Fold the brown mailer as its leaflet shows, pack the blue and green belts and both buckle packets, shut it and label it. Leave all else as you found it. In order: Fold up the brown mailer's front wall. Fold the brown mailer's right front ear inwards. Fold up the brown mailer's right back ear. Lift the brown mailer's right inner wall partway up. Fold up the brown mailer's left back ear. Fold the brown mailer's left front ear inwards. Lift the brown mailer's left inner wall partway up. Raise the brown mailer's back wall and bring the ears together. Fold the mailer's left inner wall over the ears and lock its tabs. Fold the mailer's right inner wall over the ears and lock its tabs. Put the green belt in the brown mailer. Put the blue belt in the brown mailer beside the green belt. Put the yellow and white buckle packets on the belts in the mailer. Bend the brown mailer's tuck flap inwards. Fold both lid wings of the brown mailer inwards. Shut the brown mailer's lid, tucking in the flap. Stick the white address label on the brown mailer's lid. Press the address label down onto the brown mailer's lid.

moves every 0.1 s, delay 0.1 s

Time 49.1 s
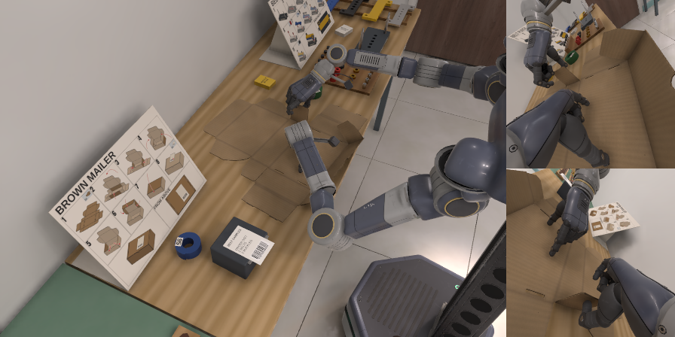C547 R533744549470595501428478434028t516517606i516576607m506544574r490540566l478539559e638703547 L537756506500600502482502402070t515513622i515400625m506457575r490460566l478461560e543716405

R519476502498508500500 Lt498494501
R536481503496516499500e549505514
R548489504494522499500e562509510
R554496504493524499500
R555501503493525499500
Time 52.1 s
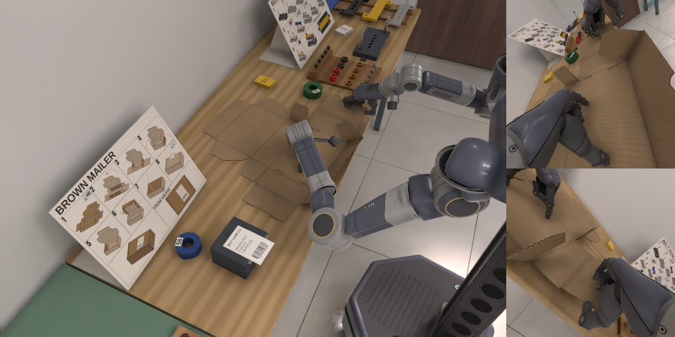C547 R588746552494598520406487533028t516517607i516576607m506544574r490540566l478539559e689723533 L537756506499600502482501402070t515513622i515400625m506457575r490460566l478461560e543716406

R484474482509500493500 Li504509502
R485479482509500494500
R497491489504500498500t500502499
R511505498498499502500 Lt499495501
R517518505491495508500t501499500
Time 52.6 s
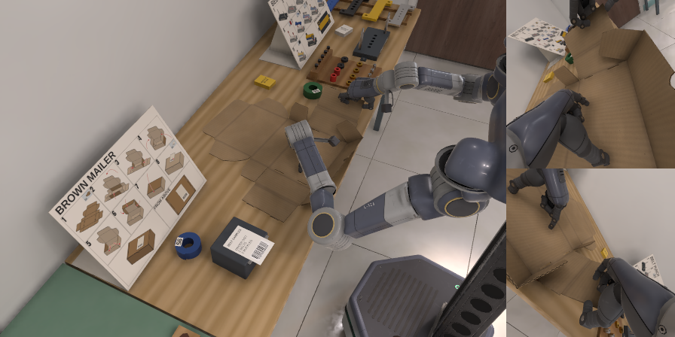C547 R584735544503594533406491532026t515519606i516576607m506544574r490540566l478539559e678719541 L537756506499600501482501402070t516513622i515400625m506457575r490460566l478461560e543715406

R516524509487491515500t501498501e562515462
R514525510486490519500e564503463
R512528511488493517500e551493472
R510537513492502509500e528498479 Lt498495501
R506539513495507501500e507507484
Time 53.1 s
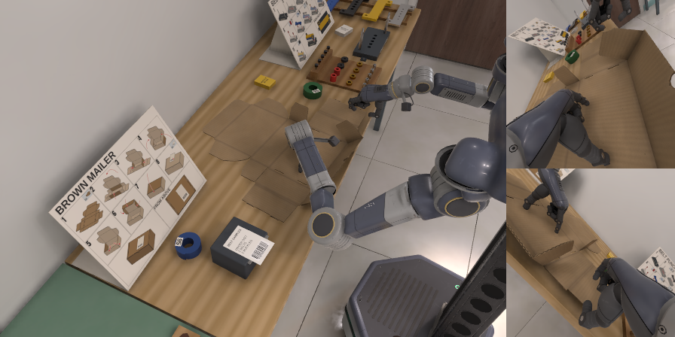C547 R591749548474596512407472524028t516518606i516576607m506544574r490540566l478539559e705721524 L537756506499600501483501402070t516513622i515400625m506457575r490460566l478461560e543715406

R497525511497505499500
R489510510499503499500
R486503509500501499500
R486498509500499500500 Lt498495501
R487490506501497501500
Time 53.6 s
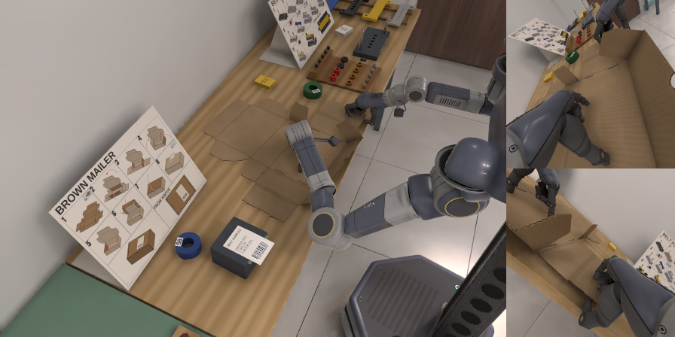C547 R588758554475596509409474531028t516517607i516576607m506544574r490540566l478539559e699724526 L537756506499600501483501402070t516513622i515400625m506457575r490460566l478461560e543715406

R489480502502496502500e493497509
R491473495503494501500 Lt497495501
R491468489503493500500
R489466484502492499500 Lt497494501i504509502
R487467479502492499500
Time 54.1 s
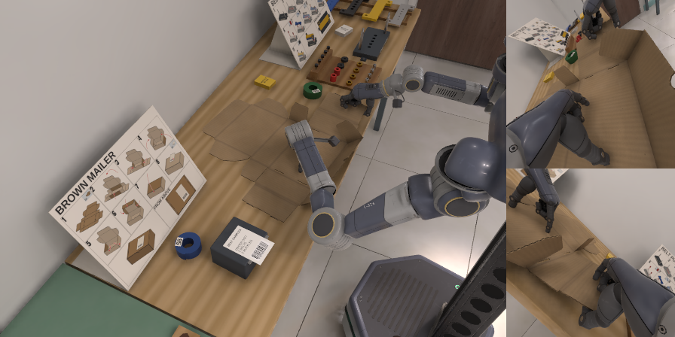C547 R583744552473596511406471520028t516517607i516576607m506544574r490540566l478539559e695719534 L537756506499600502483501402070t515513622i515400625m506457575r490460566l478461560e543715406

R484470475502491498500 Lt497495501
R482473472501491498500
R479477468501492498500t502501498e472485523
R478482466501492497500
R477488465501492497500t504503497r499499502
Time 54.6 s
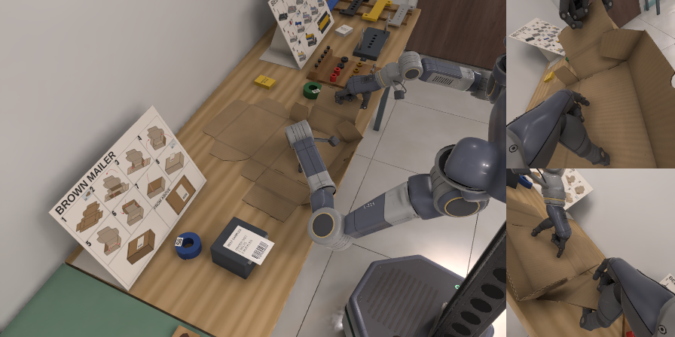C547 R573730537474596510404474503030t514515608i516576607m506544574r490541565l478539559e682711546 L537756507499600502483502401070t515513622i515400625m506457575r490460566l478461560e543716406

R477494466501492497500t503502497
R478499468501492498500
R480501471500493498500t504503497e470494505
R484502478499496498500t506503496m500499499e477495503
R491501490499499500500e489499500
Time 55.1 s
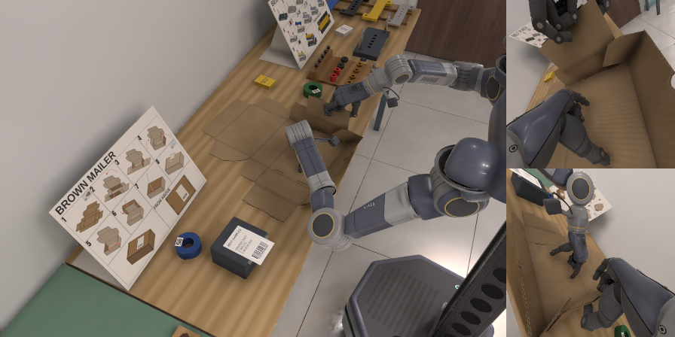C547 R562728520478597510403479488031t511515608i516576607m506545575r489540566l478539559e665708550 L537756507499600502483502402070t515513622i515401625m506457575r490460566l478461560e544716405

R504497510498504502500t509505495m500498498r501500500e511502499
R516494528497508503500t510505495
R523497538497510503500t509505494
R526503540497511503500m500497499 Lt496494500
R525510536497510503500e541511483
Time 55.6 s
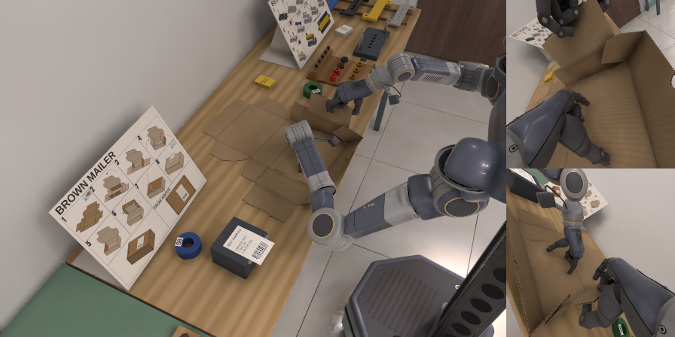C547 R569728531476597510403476497027t518519606i516576607m506544574r490540566l478539559e680711547 L537756507499600502483502401070t515513622i515401625m506457575r490460566l478461560e543716406

R523514530497509503500t503501496e536511482
R522516522497508502500t502499497m500498499
R522517514498507501500m500498499 Lt496494501
R524516506498506500500t501497498
R523514501499505500500t500496499r499501500 Lt496494501
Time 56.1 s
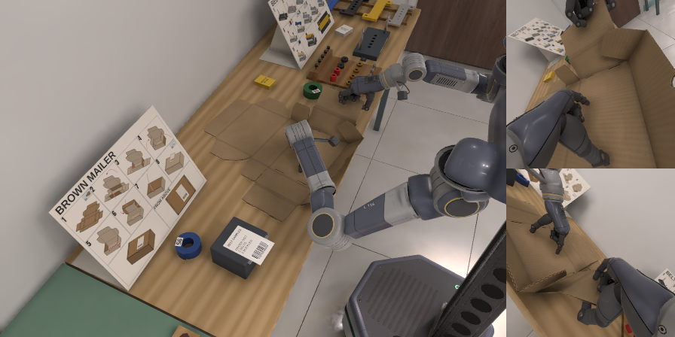C547 R581735543473596510405472511023t519522604i516576607m506543573r490540566l478539559e696717537 L537756506500600502482502402070t515513622i517400625m506457575r490460566l478461560e543716406

R513508499499503500500t500495499
Rt498495500m500501501 Li501509502
Rt497496501
Rt497497501
R500501501m500501500
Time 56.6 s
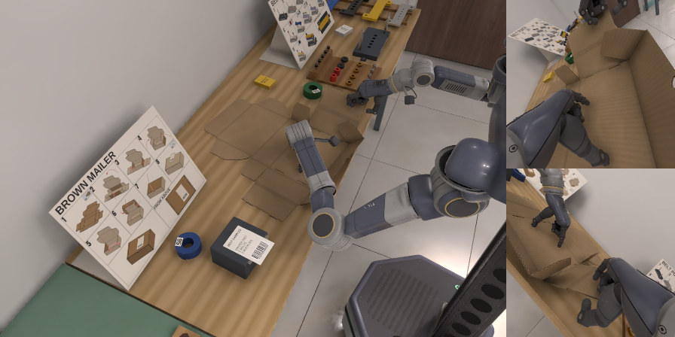C547 R586738543473596510405472514026t518518606i516576607m506543574r490540566l478539559e699718533 L537756506500600501482501402070t515513622i516400625m506457575r490460566l478461560e543716406

hold
Li501509502
hold
hold
Lt497495501
hold
Lt498495501
Li501509502
hold
hold
hold
hold
hold
hold
Lt499495501
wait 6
Lt499495501
hold
hold
hold
